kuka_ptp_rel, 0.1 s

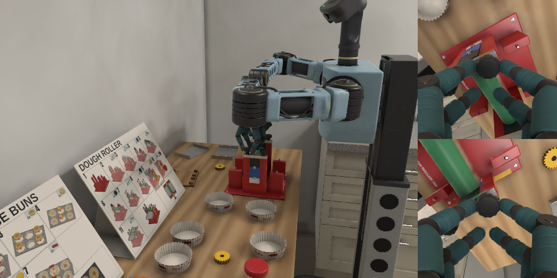R joints 98 41 -96 125 95 -86 111, 358 -97 182, 0 0 -100, 89 -46 0, 22, tips 18 -18 131, 19 20 132, -19 10 128, -19 -10 129. L joints 92 37 -90 123 92 -90 -120, 356 75 181, 0 0 -100, 89 -45 0, 22, tips 19 19 132, 19 -19 132, -19 -16 130, -19 15 130. Torso joints 706. Base. Camera 159 1257 612, 27 -91 -32, -96 -28 -2

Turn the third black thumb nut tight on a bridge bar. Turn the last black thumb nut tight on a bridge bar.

R: PTP_REL {A1 -0.59, A2 0.03, A3 0.35, A4 -0.74, A5 -0.32, A6 -0.31, A7 -11.96}
R: GRIP(30.3)
R: SET_thumb({thumb_x 0.0, thumb_y -2.3, thumb_z 0.2})
R: SET_index({index_x 0.0, index_y 2.7, index_z 0.3})
R: SET_middle({middle_x 0.0, middle_y 2.2, middle_z 0.7})
R: SET_ring({ring_x 0.0, ring_y -2.5, ring_z 0.9})
L: PTP_REL {A1 -0.17, A2 -0.35, A3 0.10, A4 -0.94, A5 -0.06, A6 -0.07, A7 10.63}
L: GRIP(30.6)
L: SET_thumb({thumb_x 0.0, thumb_y 2.5, thumb_z 0.2})
L: SET_index({index_x 0.0, index_y -2.2, index_z 0.1})
L: SET_middle({middle_x 0.0, middle_y -2.7, middle_z 0.2})
L: SET_ring({ring_x 0.0, ring_y 2.7, ring_z 0.2})
